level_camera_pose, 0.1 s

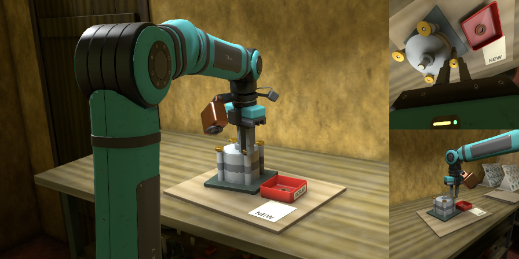R 111 383 1177, 0 100 0, 56 0 -83, 20. Camera 509, -2 26 96, 100 7 0
R528596544500600500556500417020

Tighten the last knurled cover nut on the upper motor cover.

R528596544500600500495500400000
